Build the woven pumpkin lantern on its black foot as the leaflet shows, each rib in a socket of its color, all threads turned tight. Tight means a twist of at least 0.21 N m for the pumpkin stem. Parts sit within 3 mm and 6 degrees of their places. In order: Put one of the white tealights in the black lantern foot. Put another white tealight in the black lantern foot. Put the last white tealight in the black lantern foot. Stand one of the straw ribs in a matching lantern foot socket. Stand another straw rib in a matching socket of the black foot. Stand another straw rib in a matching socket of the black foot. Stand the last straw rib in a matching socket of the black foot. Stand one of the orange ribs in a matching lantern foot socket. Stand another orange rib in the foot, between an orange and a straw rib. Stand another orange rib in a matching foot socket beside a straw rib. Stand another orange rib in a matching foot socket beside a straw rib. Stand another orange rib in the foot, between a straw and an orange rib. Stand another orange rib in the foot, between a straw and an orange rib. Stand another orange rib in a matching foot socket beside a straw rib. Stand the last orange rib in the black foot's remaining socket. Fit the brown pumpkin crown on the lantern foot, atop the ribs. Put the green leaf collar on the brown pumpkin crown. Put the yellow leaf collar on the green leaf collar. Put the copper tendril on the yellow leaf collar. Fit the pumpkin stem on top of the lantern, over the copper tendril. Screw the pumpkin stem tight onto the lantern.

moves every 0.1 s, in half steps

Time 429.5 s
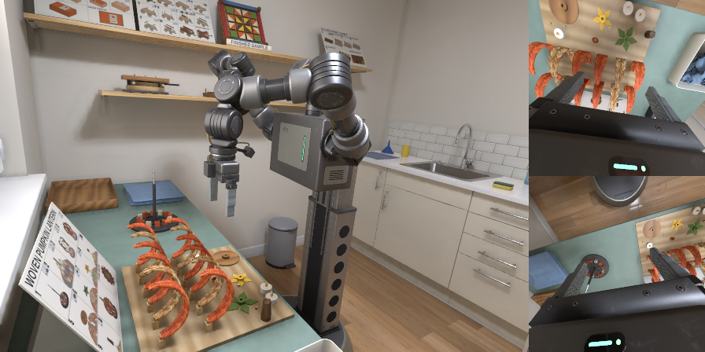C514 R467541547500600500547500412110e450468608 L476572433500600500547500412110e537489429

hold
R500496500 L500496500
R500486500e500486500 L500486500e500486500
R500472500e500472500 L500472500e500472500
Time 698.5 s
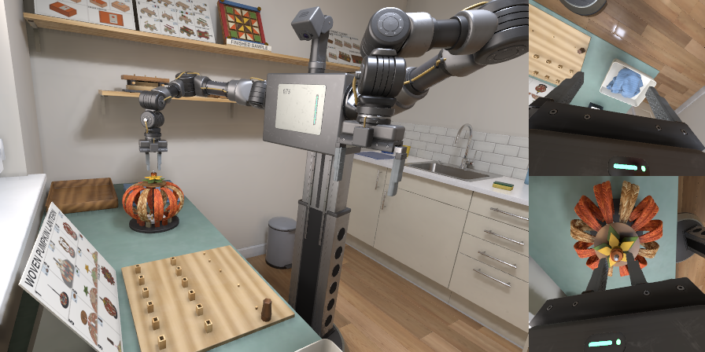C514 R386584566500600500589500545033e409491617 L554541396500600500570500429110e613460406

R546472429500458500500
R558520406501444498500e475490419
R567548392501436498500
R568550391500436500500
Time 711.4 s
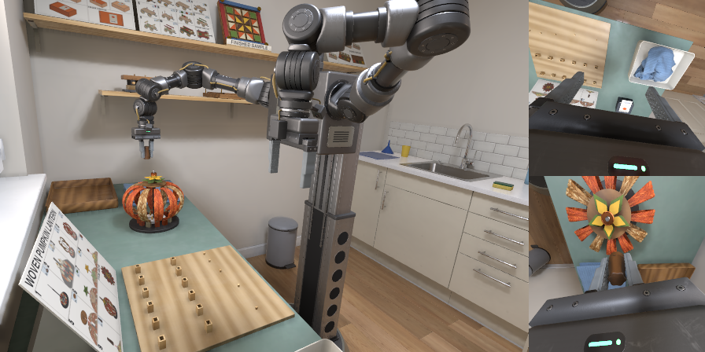C514 R374574578500600500426500433026e417481615 L515541401500600500550500413110e575460396

hold
R516506482
R534514466
R547522453
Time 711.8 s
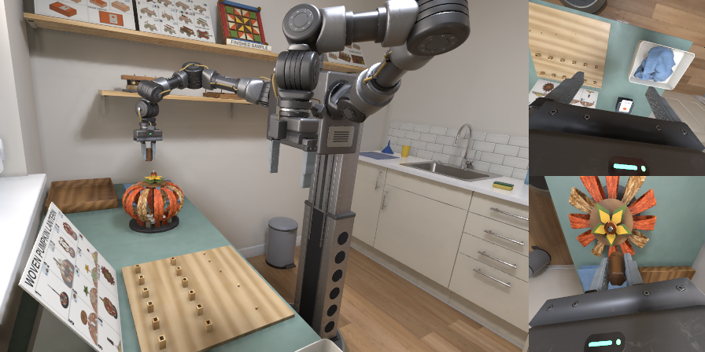C514 R378576574500600500426500433026e417481615 L515541401500600500550500413110e575460396

R549524450
R537528463
R519528482
R507522495
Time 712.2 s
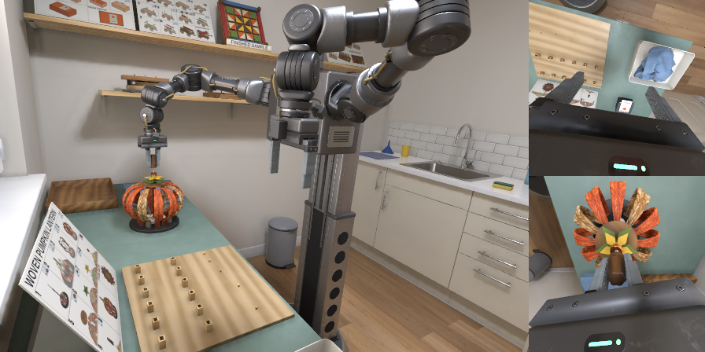C514 R384582568500600500426500433026e416484613 L515541401500600500550500413110e575460396

R501516498
hold
hold
hold
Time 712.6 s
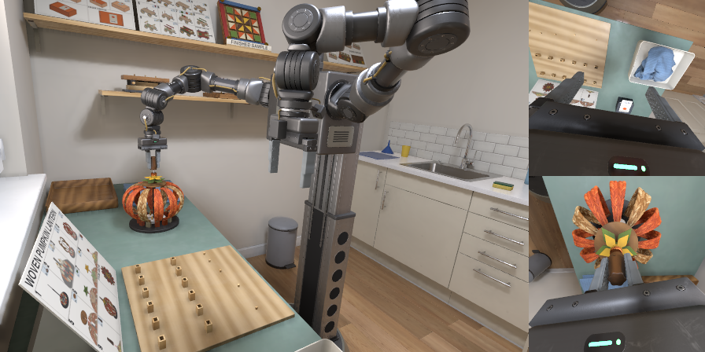C514 R384583568500600500426500433026e415485612 L515541401500600500550500413110e575460396

hold
R503502500
R503504500
R502506501
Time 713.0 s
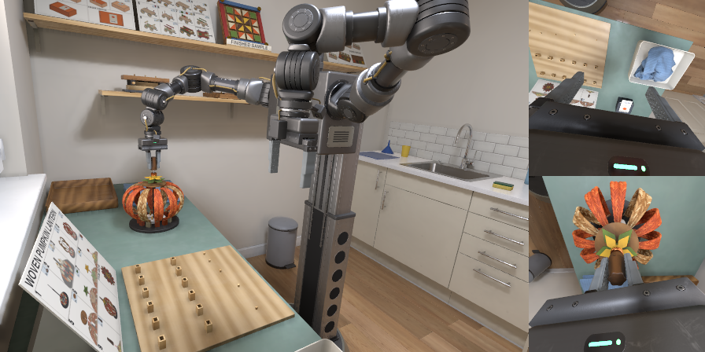C514 R385584568500600500426500433026e415485612 L515541401500600500550500413110e575460396

R500508500
R500510500
R500508500
R500504500
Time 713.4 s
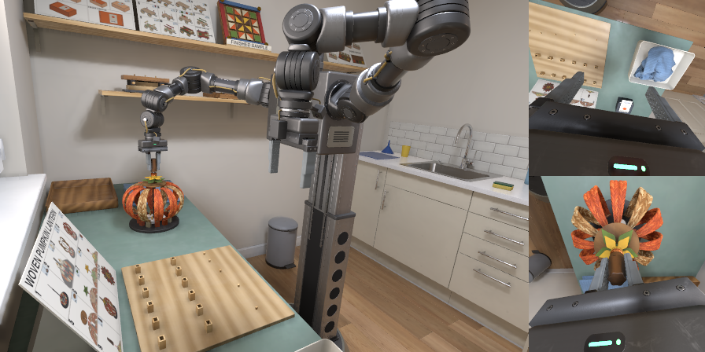C514 R385585568500600500426500433026e415487612 L515541401500600500550500413110e575460396

hold
hold
R500502500
R500506500499508502500
R500504500499548502500
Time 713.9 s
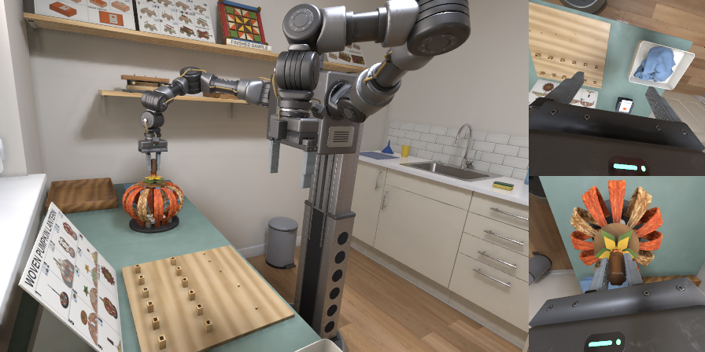C514 R385586567500600500423499437026e415487612 L515541401500600500550500413110e575460396

R502502501500590500500
R502502501498614499500
R500502500498620499500
R500502500500620500500e499516507
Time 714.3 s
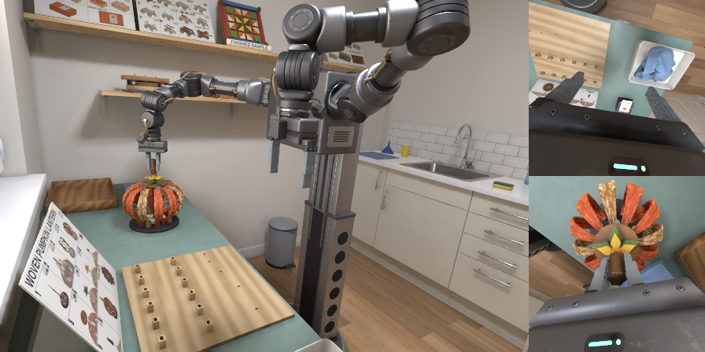C514 R385586567500600499401500510026e415491614 L515541401500600500550500413110e575460396

R500502500500622500500
R500502500498622499500
R500502500498622499500
R500502500498620499500e500504500 Le499500502
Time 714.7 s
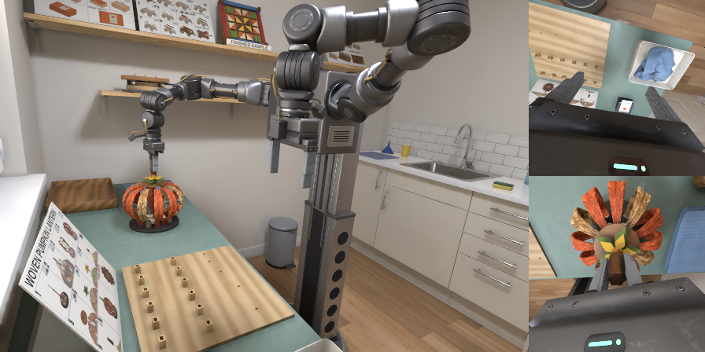C514 R385586567500600500435500576026e415495615 L515541401500600500550500413110e575460396

R500502500498620499500
R500502500500622500500e500504500
R500502500498620499500e500498503
R499502502498620499500
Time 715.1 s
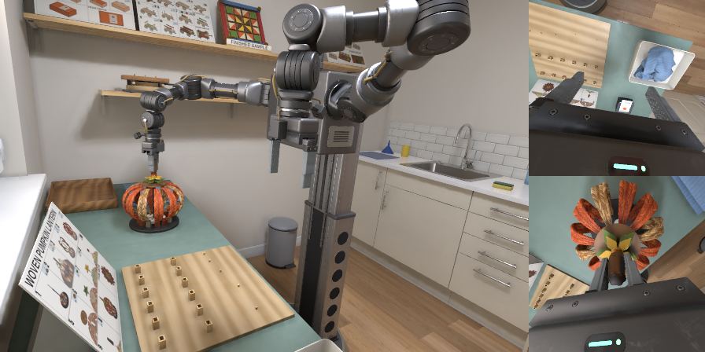C514 R385586567500600499514501599026e415494615 L515541401500600500550500413110e575460396

R499502502498620499500e500498497
R499502502500622500500 Le500498500
R499502502500622500500e500500500
R500502503500620500500e500496500 Le503504502
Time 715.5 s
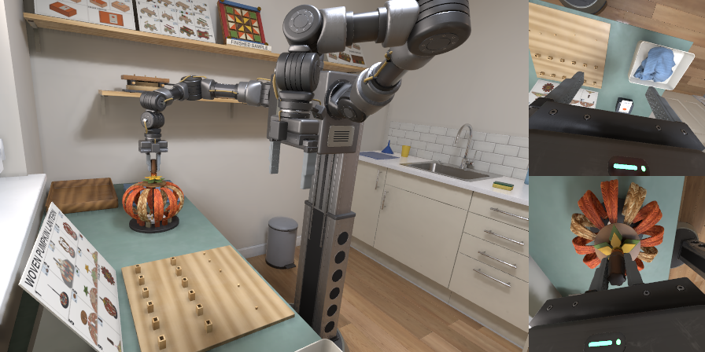C514 R385586567500600499589501546026e415495616 L516541401500600500550500413110e575460396

R500502503498620499500
R500502503498622499500e501498498 Le502500501
R500502503500620497500
R500502503501620498500e498500496 Le499500502
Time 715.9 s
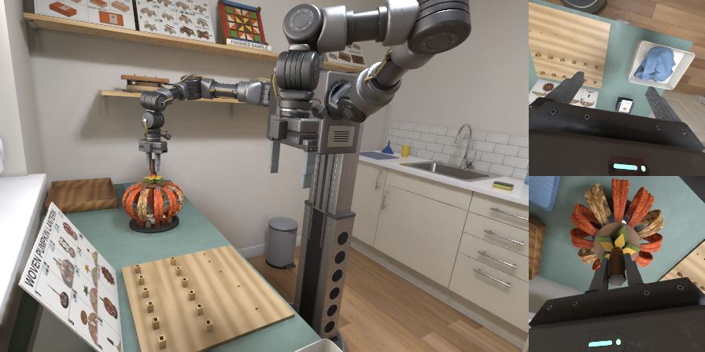C514 R385586567499600499596500473026e415495615 L515541401500600500550500413110e575459396

R502502501501620498500e498500499
R502502501498622499500
R502502501498622499500e500498500 Le500500500
R502502501498620499500
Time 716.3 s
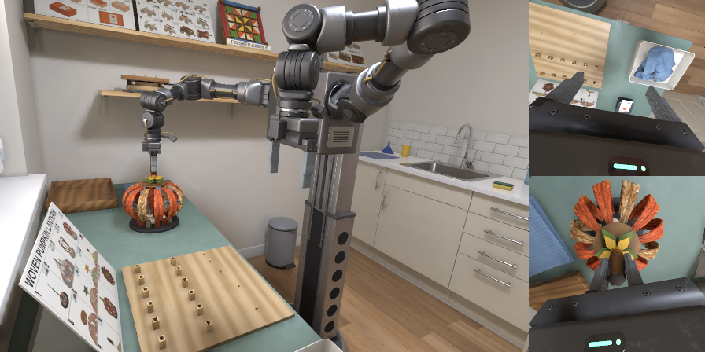C514 R385586567499600499533500406026e415495616 L515541401500600500550500413110e575460396

R502502501498610499500e500504500 Le500500500
R502502501498572499500
hold
hold
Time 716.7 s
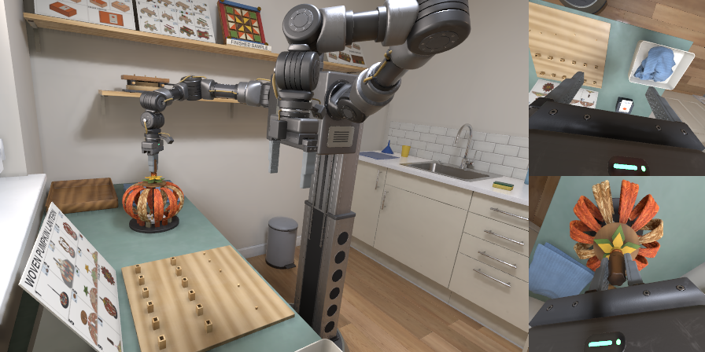C514 R385586567499600500491500400026e415496616 L515541401500600500550500413110e575460396

R502502501500500500500
hold
hold
R502502501500498500513
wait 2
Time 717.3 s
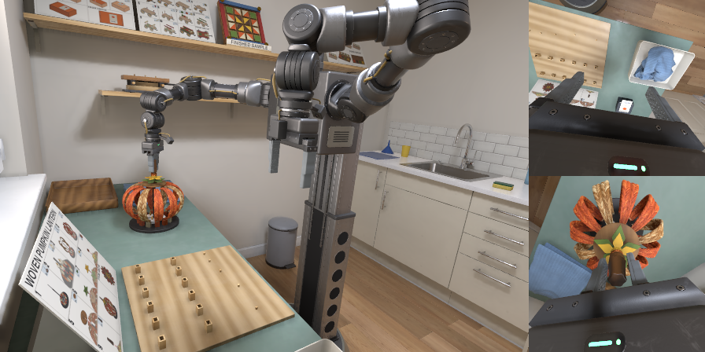C514 R385587567499600500491500400039e415496616 L515541401500600500550500413110e575460396

hold
R500500500500492500500
R500498500500452500500
R500496500500406500500
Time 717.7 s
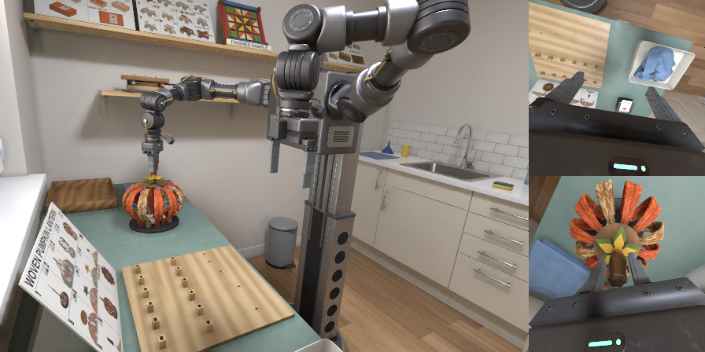C514 R385587568499600500503500400039e415495616 L515541401500600500550500413110e575460396

R500496500500380500500e500478497
R500496500500372500500
R500496500500374500500
R500498500500376500500e500476490
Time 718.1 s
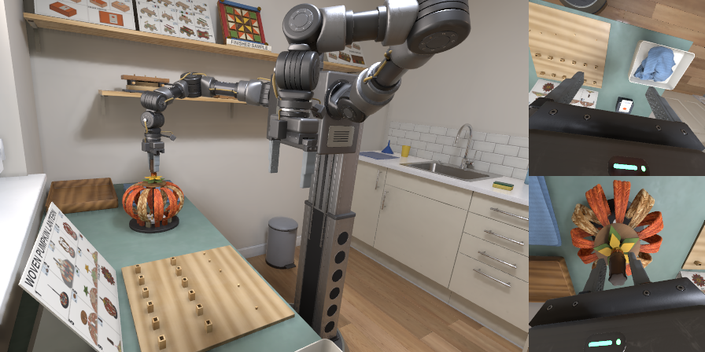C514 R385586568500600499579500438039e415492615 L515541401500600500550500413110e575459396

R501498498502374501500
R500496500502374501500
R500496500500376500500
R500496500500374500500e500492497
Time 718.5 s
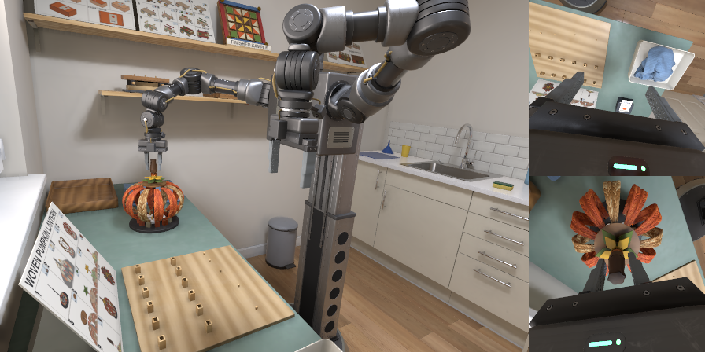C514 R385585568500600500598500521039e415487613 L515541401500600500550500413110e575460396

R500496500500374500500
R500498500500376500500e500500503
R500498500499374502500
R500498500499374502500e501502506
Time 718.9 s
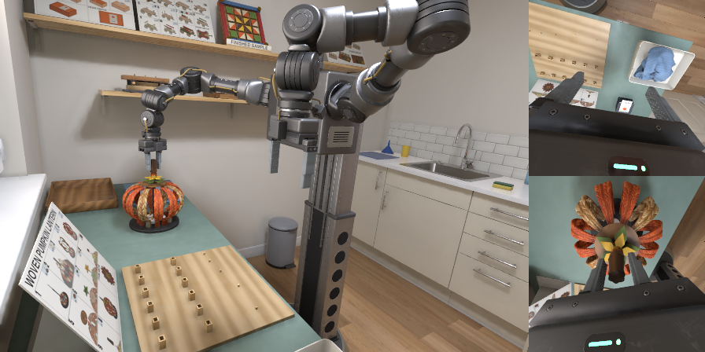C514 R385585568500600499545500589039e415487613 L515541401500600500550500413110e575460396

R500496500500374500500e500500503
R502498501502376501500e500502500
R500496500502372501500
R500496500500374500500e500498500
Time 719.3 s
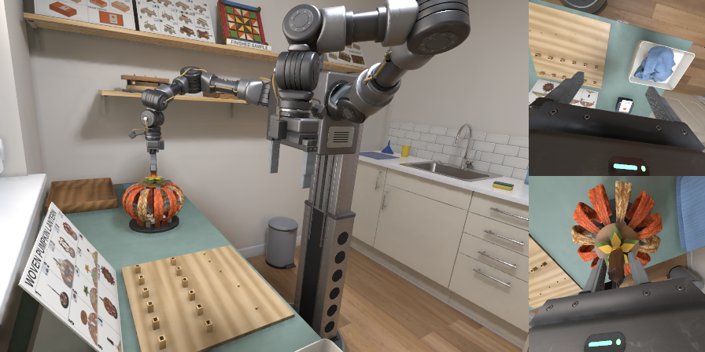C514 R385584568500600500459500591039e415486613 L515541401500600500550500413110e575460396

R500496500500374500500
R500498500500374500500e501502506
R500498500500374500500
R500498500500374500500e501502506
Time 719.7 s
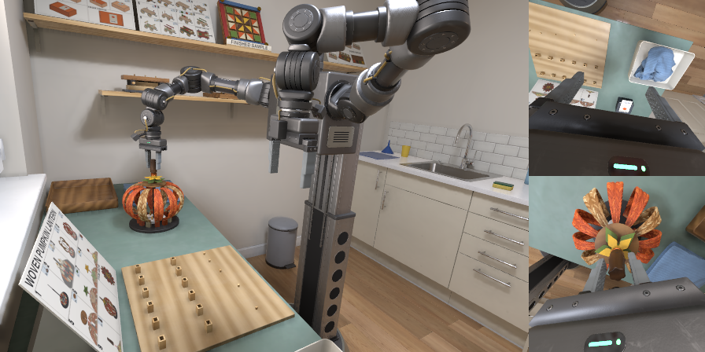C514 R385584568500600500403500525039e415486613 L515541401500600500550500413110e575460396

R500496500500376500500
R502496501500376500500e500502503
R500496500500374500500
R500498500500382500461
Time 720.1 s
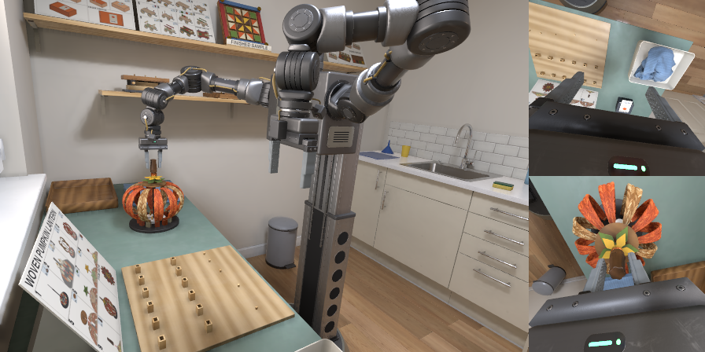C514 R385583568500600500419500442039e416485613 L515541401500600500550500413110e575460396

R500498500500422500500
hold
R500500500500496500500
hold
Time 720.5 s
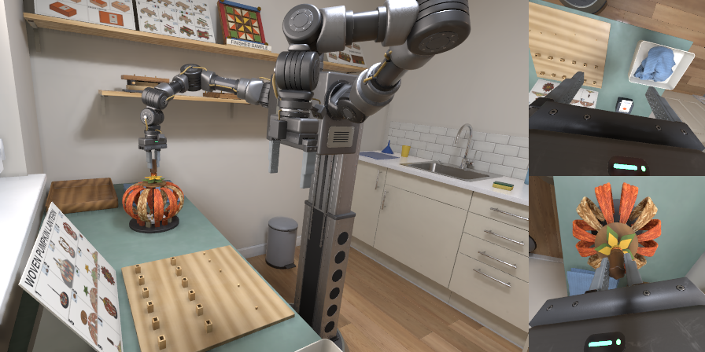C514 R385583567500600500444500417025e416484612 L515541401500600500550500413110e575460396

hold
R499500502500508500500
R500500500500546500500
R500500500500588500500
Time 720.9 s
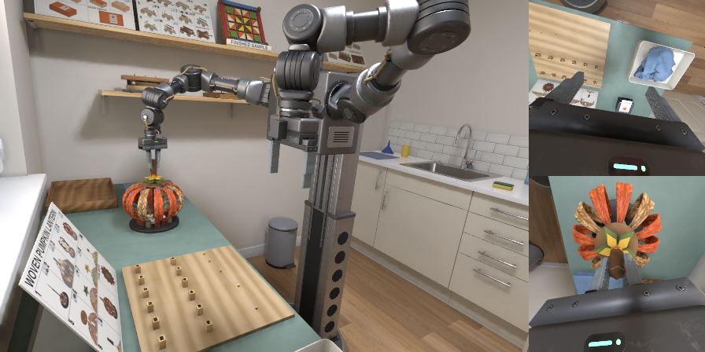C514 R385583567500600500428500431025e416485612 L515541401500600500550500413110e575460396

R500500503500614500500
R500500503500618500500
R502500501500618500500
R502500501500618500500
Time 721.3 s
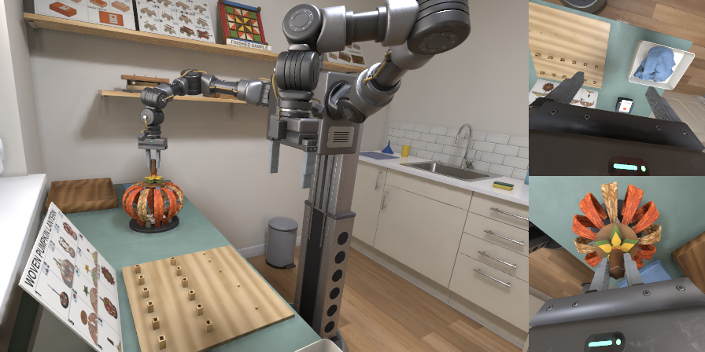C514 R385583567500600500400500507025e415489614 L515541401500600500550500413110e575460396

R500500500500618500500
R502500501500618500500e499512507
R502500501500618500500e500502503 Le500506497
R502500501498618499500e500498503
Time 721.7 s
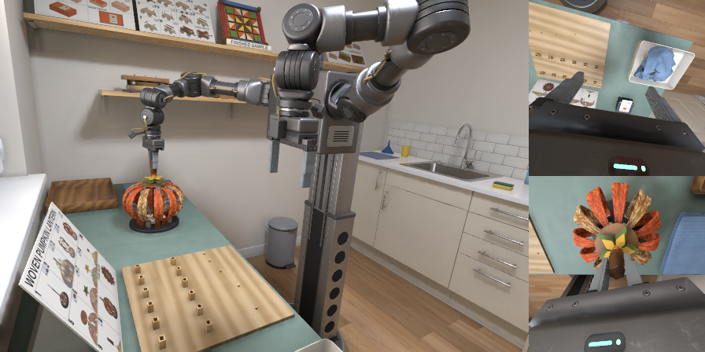C514 R385583567500600500430500572025e415491615 L515541401500600500550500413110e575460396

R502500501498616499500
R502500501498618499500e500498503
R502500501498618499500
R502500501498616499500e501494498
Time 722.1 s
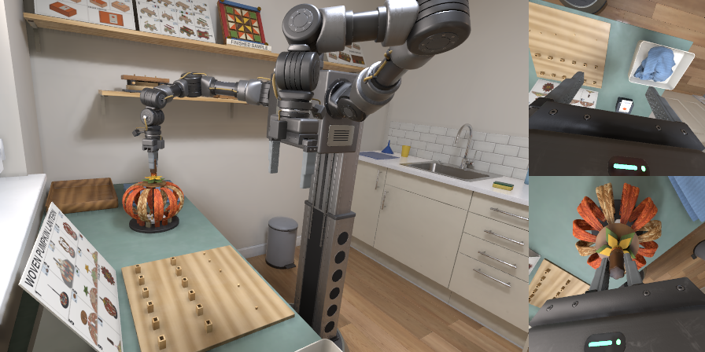C514 R385583567500600500516500599025e415492615 L515541401500600500550500413110e575460396

R502500501498618499500
R502500501498618499500e501504506
R500500500498618499500e500498497
R500500500498618499500
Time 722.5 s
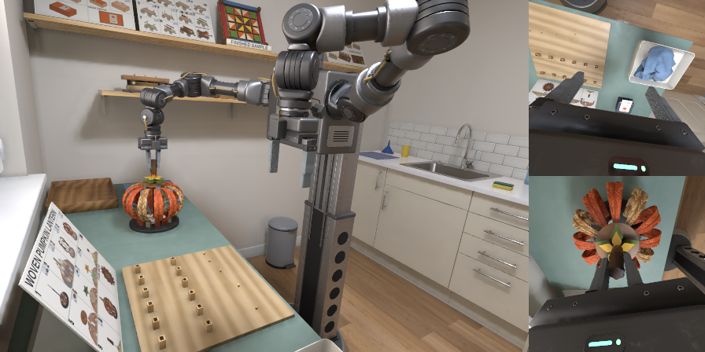C514 R385583567500600499584500554025e415491615 L515541401500600500550500413110e575460396

R502500501500618500500e500504503
R500500500500618500500e500496500
R500500500500620500500
R500500500500618500500e500496497
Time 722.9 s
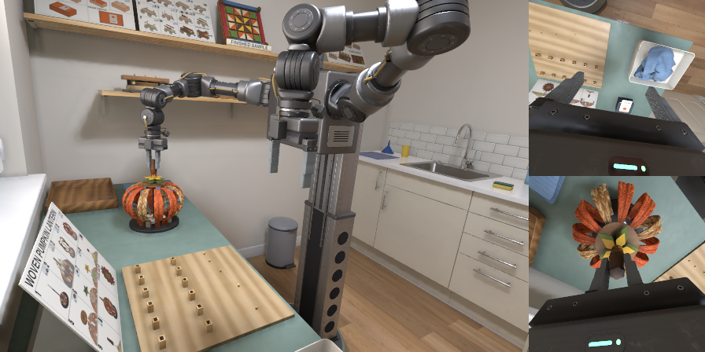C514 R385583567500600500596500474025e415492615 L515541401500600500550500413110e575460396

R500500500498618499500
R500500500500618500500e500500500
R500500500500618500500e500496500
R500500500498618499500
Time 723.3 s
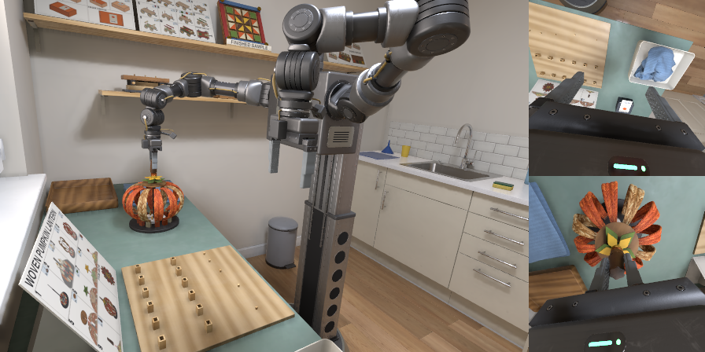C514 R385583567500600500546500411025e415492615 L515541401500600500550500413110e575460396

R500500500498618499500
R500500500498612499500e501514506
R500500500498572499500
hold
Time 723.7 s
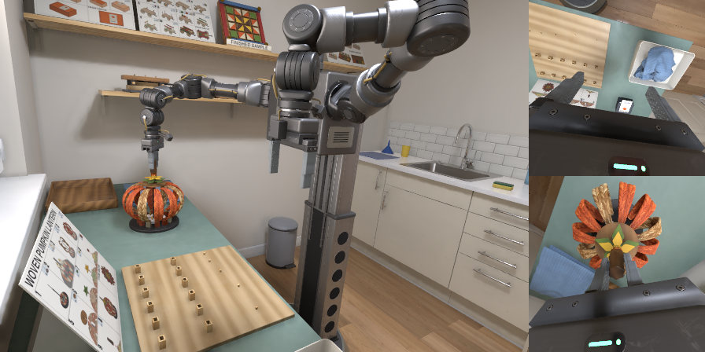C514 R385583567500600500484500401025e415494615 L515541401500600500550500413110e575461396

R500500500499506502500
hold
hold
R499500502500500500514
